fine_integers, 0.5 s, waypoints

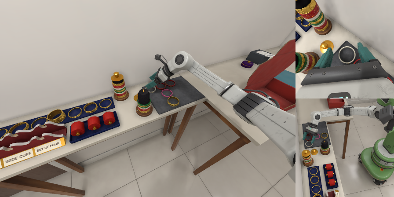R 905 -213 965, 58 40 -71, 56 -83 0, 78. Base. Camera 504 143 1373, 53 -45 -72, -64 -77 0
90457,-21328,96537,-25936,-7897,-10704,7799,0,0,0

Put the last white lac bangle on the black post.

90385,-21511,92578,-25955,-7971,-10775,7799,-1,25,-1
